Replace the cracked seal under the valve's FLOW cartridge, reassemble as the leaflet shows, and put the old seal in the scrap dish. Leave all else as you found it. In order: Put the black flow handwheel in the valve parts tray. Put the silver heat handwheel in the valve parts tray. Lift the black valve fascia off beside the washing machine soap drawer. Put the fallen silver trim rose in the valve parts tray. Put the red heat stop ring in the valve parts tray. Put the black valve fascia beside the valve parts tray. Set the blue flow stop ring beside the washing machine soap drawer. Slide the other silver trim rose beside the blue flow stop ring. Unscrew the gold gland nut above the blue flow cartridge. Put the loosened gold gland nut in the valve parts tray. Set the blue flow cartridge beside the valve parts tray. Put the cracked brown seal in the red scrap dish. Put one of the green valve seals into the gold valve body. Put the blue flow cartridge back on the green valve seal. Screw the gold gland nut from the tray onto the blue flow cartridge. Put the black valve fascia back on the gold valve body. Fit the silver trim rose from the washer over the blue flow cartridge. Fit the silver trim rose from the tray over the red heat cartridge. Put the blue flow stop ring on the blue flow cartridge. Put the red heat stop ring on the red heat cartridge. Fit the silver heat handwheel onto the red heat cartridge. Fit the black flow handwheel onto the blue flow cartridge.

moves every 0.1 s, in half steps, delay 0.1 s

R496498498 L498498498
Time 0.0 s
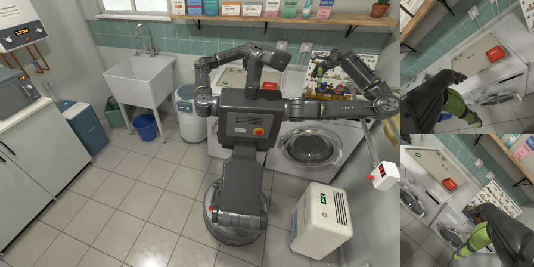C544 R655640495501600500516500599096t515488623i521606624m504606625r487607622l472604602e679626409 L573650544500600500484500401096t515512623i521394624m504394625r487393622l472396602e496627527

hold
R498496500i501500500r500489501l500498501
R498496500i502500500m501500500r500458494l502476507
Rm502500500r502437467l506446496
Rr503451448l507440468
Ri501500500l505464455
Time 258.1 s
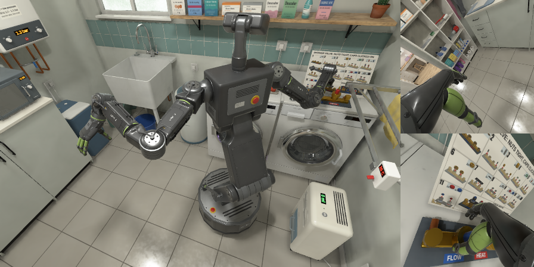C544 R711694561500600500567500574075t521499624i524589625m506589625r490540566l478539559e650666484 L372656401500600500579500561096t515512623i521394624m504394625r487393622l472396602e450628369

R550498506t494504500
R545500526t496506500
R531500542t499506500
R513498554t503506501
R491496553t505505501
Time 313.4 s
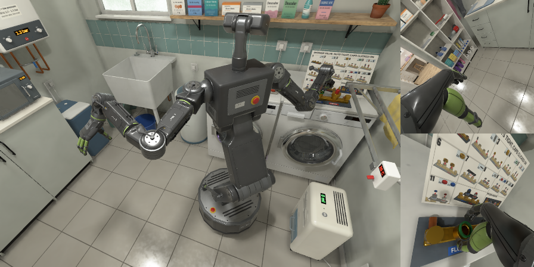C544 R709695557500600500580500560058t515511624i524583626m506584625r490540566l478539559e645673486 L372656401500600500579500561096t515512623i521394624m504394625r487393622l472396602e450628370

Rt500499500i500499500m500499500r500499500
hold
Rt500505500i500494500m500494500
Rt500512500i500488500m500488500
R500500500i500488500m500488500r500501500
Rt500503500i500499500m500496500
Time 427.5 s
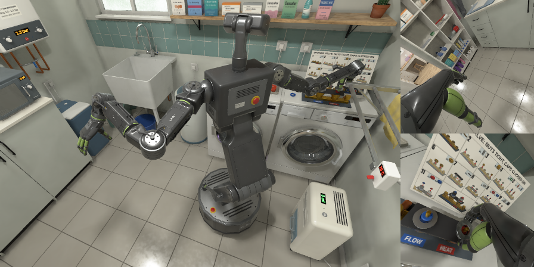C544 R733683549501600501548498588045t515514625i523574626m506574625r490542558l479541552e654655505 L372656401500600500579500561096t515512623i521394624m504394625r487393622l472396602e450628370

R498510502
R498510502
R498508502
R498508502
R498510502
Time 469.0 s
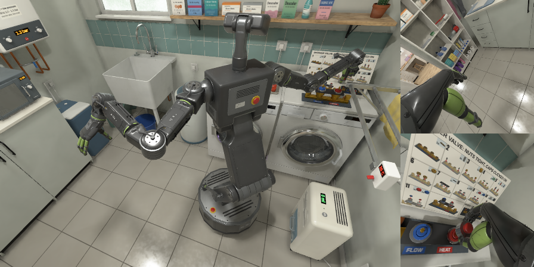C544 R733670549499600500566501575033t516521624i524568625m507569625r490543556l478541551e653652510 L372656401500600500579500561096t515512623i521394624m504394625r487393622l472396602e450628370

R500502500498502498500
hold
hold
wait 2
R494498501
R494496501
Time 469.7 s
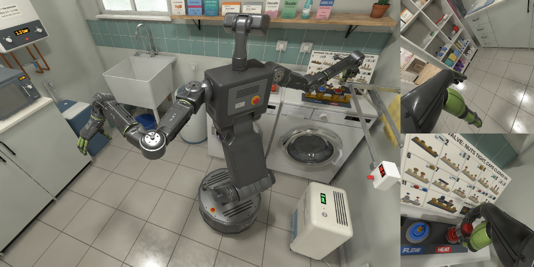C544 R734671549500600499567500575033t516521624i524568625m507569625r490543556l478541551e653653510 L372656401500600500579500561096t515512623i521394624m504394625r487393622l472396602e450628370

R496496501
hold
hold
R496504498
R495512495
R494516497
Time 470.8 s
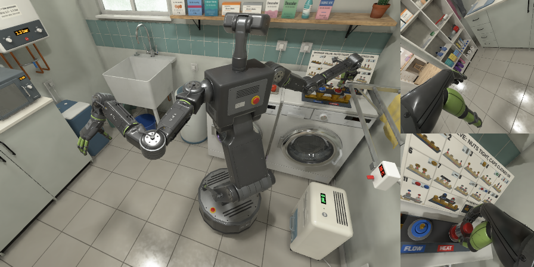C544 R733675548500600499567500575033t516521624i524568625m507569625r490543556l478541551e652656509 L372656401500600500579500561096t515512623i521394624m504394625r487393622l472396602e450628370

R498498500
R498500500
R498502500
R498506502
R498508502
R498508502
R498508502
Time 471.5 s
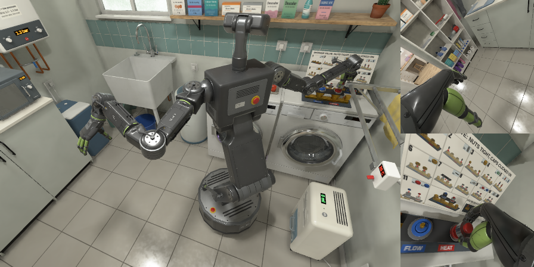C544 R733677548500600499567500575033t516521624i524568625m507569625r490543556l478541551e651657509 L372656401500600500579500561096t515512623i521394624m504394625r487393622l472396602e450628370

R498512500
R498510500
R496508501
R496508501
R498508502
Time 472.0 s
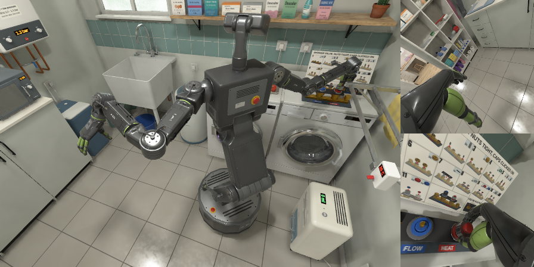C544 R733680548500600499567500575033t516521624i524569625m507569625r490543556l478541551e651658509 L372656401500600500579500561096t515512623i521394624m504394625r487393622l472396602e450628370

R498508502
R496510500
R496514500
R496518501t504533489m499482493
R496522501500500502500
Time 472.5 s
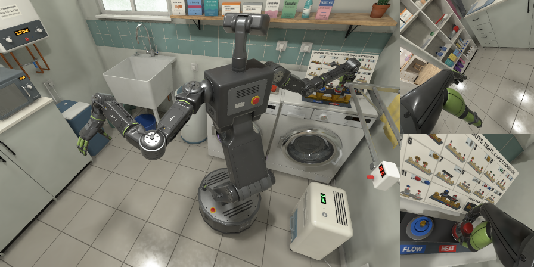C544 R733681548501600500567499575033t515521624i524569625m507569625r490543556l478541551e650659509 L372656401500600500579500561096t515512623i521394624m504394625r487393622l472396602e450628370

R500500502500500500500
R498500502498500502500
hold
R498500502
hold
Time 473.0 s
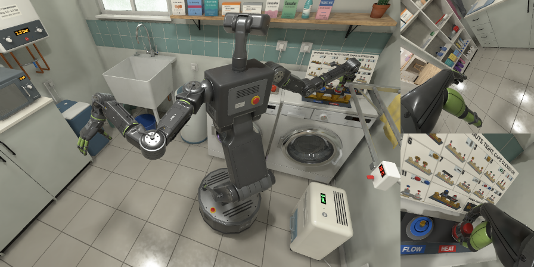C544 R733681548501600500567499575033t516521624i524568625m506569625r490543556l478541551e650659509 L372656401500600500579500561096t515512623i521394624m504394625r487393622l472396602e450628370

hold
hold
R496500500500500502500
R496498500
R496494501
R496492501
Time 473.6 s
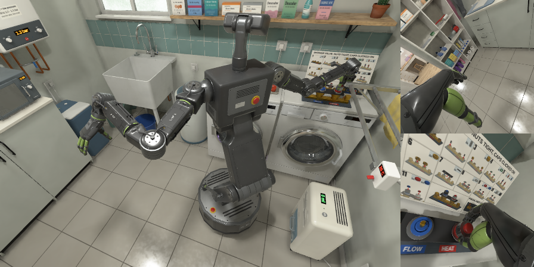C544 R733681548500600500566500575033t516521624i524568625m506569625r490543556l478541551e650659509 L372656401500600500579500561096t515512623i521394624m504394625r487393622l472396602e450628370

R496490501
R496488501
R496496501
hold
hold
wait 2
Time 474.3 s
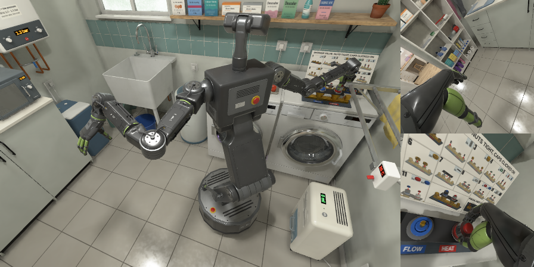C544 R733681548500600500567500575033t516521624i524568625m506569625r490543556l478541551e650659509 L372656401500600500579500561096t515512623i521394624m504394625r487393622l472396602e450628370

hold
R496494500t503527492i499486496m499485494
Rt501511498i500495499m500494498
R496492501t500499500i500501500m500501500
R496488501t500497500i499503500m500503500
R498470502t500495500i499504500m500504500
R496454503t500486499i499515499m500515499r500499502l500499501
R475450521t500490500i500513500r500498506l500498505
R453456540t500495500m500508500r500499504l500499504
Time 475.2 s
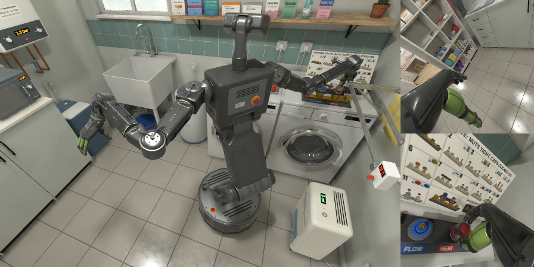C544 R733676548500600500567500575048t516513624i524576626m506577626r490543556l478541551e651656509 L372656401500600500579500561096t515512623i521394624m504394625r487393622l472396602e450628370

R434474556i500502500m500501500r500497504l500500504
R425488567r500498504l501499504
R421496571t500501500l501499504
R419498568r500500502
R417502568r500500502
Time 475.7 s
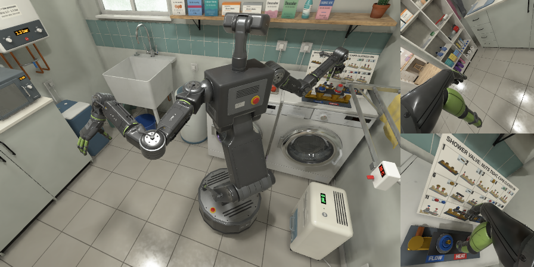C544 R715670563501600499567500574061t515508624i524585625m506585625r490539564l479539558e645663515 L372656401500600500579500561096t515512623i521394624m504394625r487393622l472396602e450628370

R421506569r500501501
R421512569r500501501
R421514569
R421516569502498500500
R421520567
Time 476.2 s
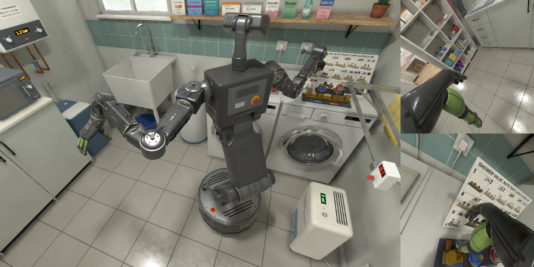C544 R694673581500600499567500574061t515509624i524585625m506585625r490540566l479539559e635670520 L372656401500600500579500561096t515512623i521394624m504394625r487393622l472396602e450628370

R421520567e469514518
R423520567
R423520565
R421520567
R421520567
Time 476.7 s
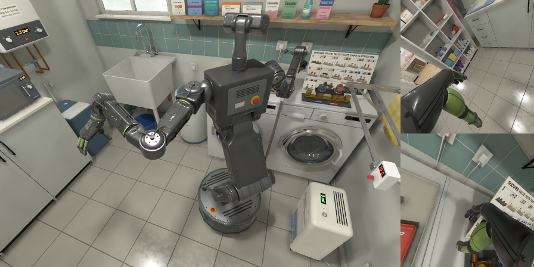C544 R672679599500600499567500575061t515509624i524585625m506585625r490540566l479539559e626673526 L372656401500600500579500561096t515512623i521394624m504394625r487393622l472396602e450628370

R421522567
R423520567
R421520567
R421520565
R423522565
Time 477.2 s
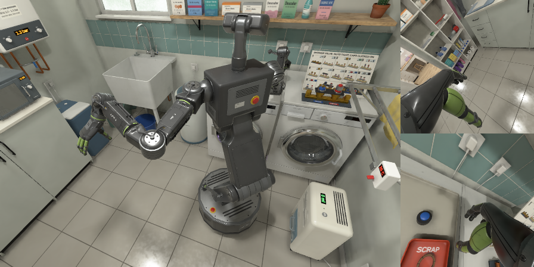C544 R651685617500600499567501574061t515509624i524585625m506585625r490540566l479539559e615673535 L372656401500600500579500561096t515512623i521394624m504394625r487393622l472396602e450628370

R428526559
R437530553
R462534533
R484534512502498500500
R500522500
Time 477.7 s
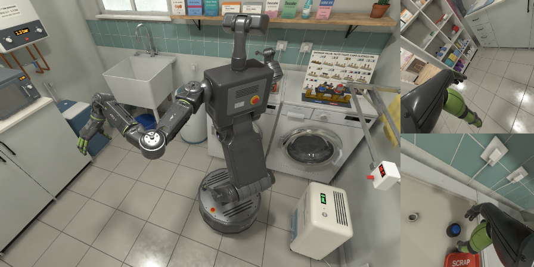C544 R634694632500600498567501574061t515509624i524585625m506585625r490540566l479539559e604670543 L371656402500600500579500561096t515512623i521394624m504394625r487393622l472396602e450628370

R502508498502500500500
hold
hold
hold
hold
R502500498
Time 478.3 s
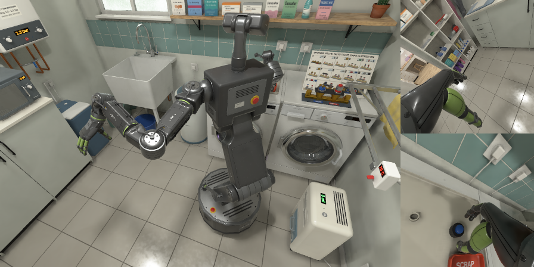C544 R633697632500600500567500575061t515509624i524585625m506585625r490540566l479539559e604671542 L371656401500600500579500561096t515512623i521394624m504394625r487393622l472396602e450628370

R504500499
hold
hold
hold
R501512504
R503524508
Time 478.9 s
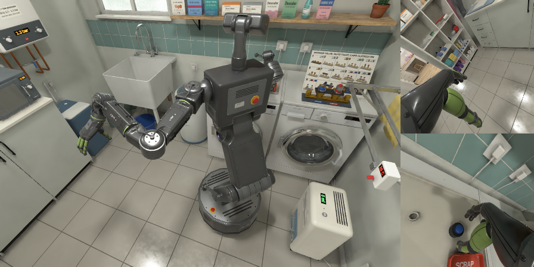C544 R634697632500600500566500575061t515509624i524585625m506585625r490540566l479539559e604671542 L372656401500600500579500561096t515512623i521394624m504394625r487393622l472396602e450628370

R503536506
R502542502
R500538500
R500528500
hold
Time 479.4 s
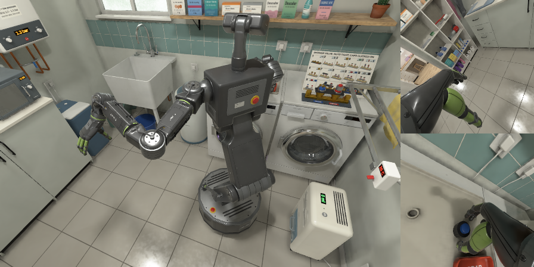C544 R634707633500600500566500575061t515509624i524585625m506585625r490540566l479539559e604672541 L372656401500600500579500561096t515512623i521394624m504394625r487393622l472396602e450628370

hold
R502498500
hold
Rt500506500i500494500m500494500
R500500500t500512500i500488500m500488500
R500502500t499512500i500488500m500488500
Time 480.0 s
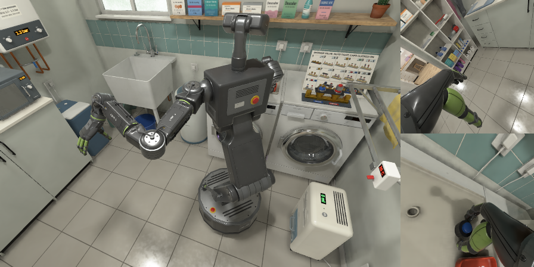C544 R634708633500600500567500575054t516512624i524581625m506581625r490540566l479539559e604672541 L372656401500600500579500561096t515512623i521394624m504394625r487393622l472396602e450628370

Rt500511500i500488500m500488500
R502502500t500498500i500488500m500488500
Rt500503499i500497499m500498499
Rt501519496i499494498m500496497r500500498l500500498
Rt503534490i498491496m500493495r500500497l501500497
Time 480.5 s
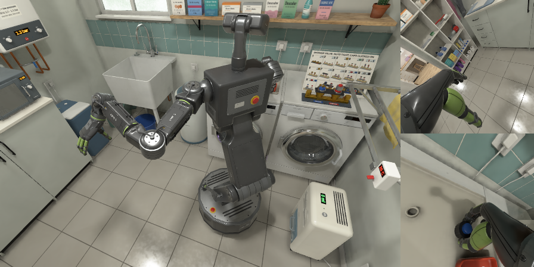C544 R634709633500600500567500575035t515518624i524569625m506568625r490540566l479539559e604672541 L371656401500600500579500561096t515512623i521394624m504394625r487393622l472396602e450628370

Rt503527493i498490497m500492497r500500497
R500496500t502523494i498486497m499489497r500500497l501501497
R500486500r500500497
R502470498r500500497l500500498
R509450495r500500497l500500498
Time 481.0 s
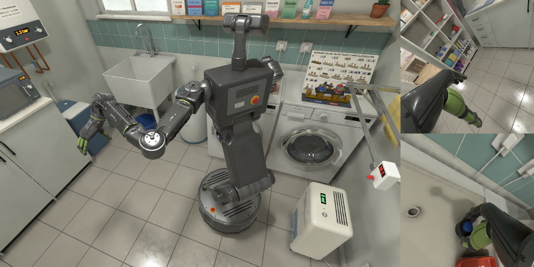C544 R634707633500600500567500575033t515522624i524571626m505569625r490540561l479540555e603672541 L372656402500600500579500561096t515512623i521394624m504394625r487393622l472396602e450628370

R516436486
R532430470t503527492i498485496m500488496r500501498l500501498
R546432453t503530491i498483495m500487495
R560442441t503533489i498481494m500485494r500501498
R565454436l500501499
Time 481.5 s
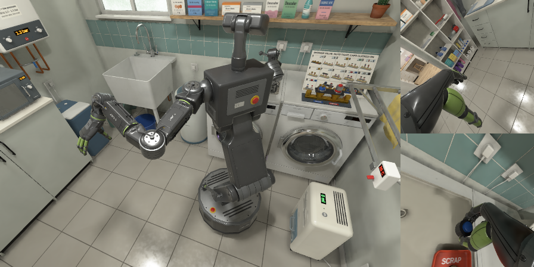C544 R642690625500600500566500575032t515522624i523571626m505568625r490541558l479541552e608672539 L371656402500600500579500561096t515512623i521394624m504394625r487393622l472396602e450628370

R569460432r499501499
R569462432i498482495
R569462432
R567462432498502500500r500502499
R567462432
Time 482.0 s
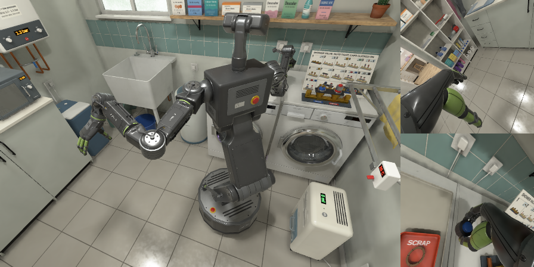C544 R660678606500600500566499575032t515522624i524570625m506568625r490542556l478542551e620674531 L372656401500600500579500561096t515512623i521394624m504394625r487393622l472396602e450628370

R567462434
R569462434
R569466434
R569472432
R570478428498500500500
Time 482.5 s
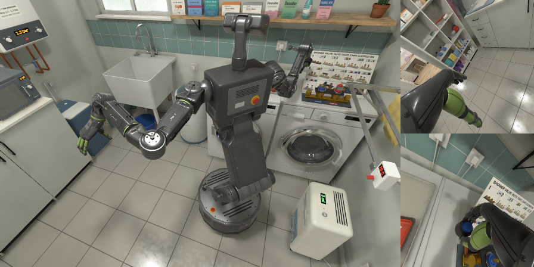C544 R679668588501600500567499575032t515522624i524570625m506568625r490543556l478542551e630672525 L372656401500600500579500561096t515512623i521394624m504394625r487393622l472396602e450628370

R570488428
R571492428
R571496428
R569500430
R567506432
